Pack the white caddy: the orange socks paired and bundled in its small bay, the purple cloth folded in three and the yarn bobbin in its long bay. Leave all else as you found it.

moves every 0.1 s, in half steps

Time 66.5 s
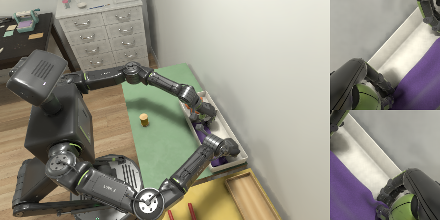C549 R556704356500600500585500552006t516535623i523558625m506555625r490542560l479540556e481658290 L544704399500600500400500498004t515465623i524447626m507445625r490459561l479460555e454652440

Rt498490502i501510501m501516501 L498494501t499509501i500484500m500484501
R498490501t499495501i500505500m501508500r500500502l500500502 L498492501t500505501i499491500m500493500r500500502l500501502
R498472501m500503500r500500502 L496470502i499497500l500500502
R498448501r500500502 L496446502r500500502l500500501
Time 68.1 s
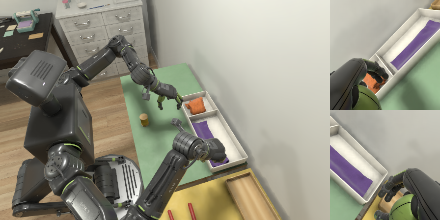C549 R532668334500600501589500545022t515528624i524566625m506565625r490540566l479539560e465646267 L495676404504600500400504494065t515493625i524414626m507414625r490460566l478461560e437634471

R498498501498500501500 L390496512500498500500
L392496511501498502500
L389500510501496502500e467482527
L395508509500498500500e468482522
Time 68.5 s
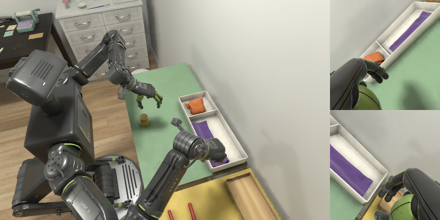C549 R532668334500600500589500545022t515528624i524566625m506565625r490540566l479539560e465646267 L472676406505600500400505492065t515493625i524414626m507414625r490460566l478461560e429631479

L426528507500498500500
L460544504
L485534501
hold
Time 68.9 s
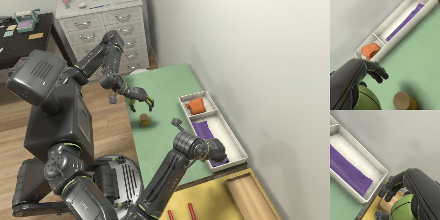C549 R532669334500600500589500545022t515528624i524566625m506565625r490540566l479539560e465646267 L464682407505600500401505491065t515493625i524414626m507414625r490460566l478461560e428633481

hold
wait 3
R496496502
hold
hold
